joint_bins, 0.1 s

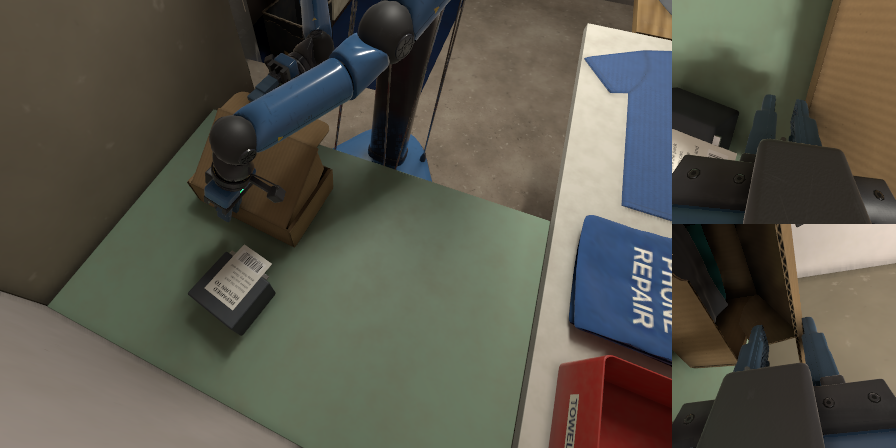R joints -32 -30 121 -82 -44 -8, 444 -170 160, 98 -20 -8, 8 0 100, 36. L joints -25 51 38 12 -74 -68, 683 -110 95, 16 -29 -94, -99 -1 -17, 18. Torso joints 678. Base. Camera 897 267 702, -41 -23 -88, -44 90 -2

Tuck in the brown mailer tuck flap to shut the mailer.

129 129 125 120 128 135 97 128 130 121 128 133 127 49 128 128 128 128
